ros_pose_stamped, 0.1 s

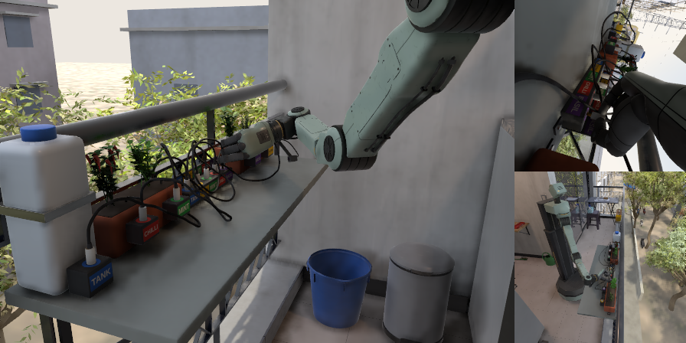R 734 -119 68, 79 47 -40, -48 87 9, 0, tips 22 42 129, 24 68 131, 8 54 76, -13 51 67. Base. Camera -155 613 371, 68 -68 -28, -70 -71 0
pose: {position: {x: 0.7336, y: -0.1190, z: 0.0678}, orientation: {x: -0.185, y: 0.815, z: 0.171, w: 0.522}}
gripper: {position: 0.0000}
thumb: {thumb_x: 0.0217, thumb_y: 0.0424, thumb_z: 0.1287}
index: {index_x: 0.0243, index_y: 0.0677, index_z: 0.1311}
middle: {middle_x: 0.0080, middle_y: 0.0542, middle_z: 0.0755}
ring: {ring_x: -0.0134, ring_y: 0.0513, ring_z: 0.0675}
base: {forward: 0.0000, left: 0.0000, turn_left: 0.000}

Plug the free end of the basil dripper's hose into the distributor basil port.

pose: {position: {x: 0.7335, y: -0.1189, z: 0.0625}, orientation: {x: -0.195, y: 0.812, z: 0.170, w: 0.524}}
thumb: {thumb_x: 0.0246, thumb_y: 0.0593, thumb_z: 0.1197}
index: {index_x: 0.0284, index_y: 0.0514, index_z: 0.1210}
middle: {middle_x: 0.0080, middle_y: 0.0542, middle_z: 0.0756}
ring: {ring_x: -0.0134, ring_y: 0.0519, ring_z: 0.0669}
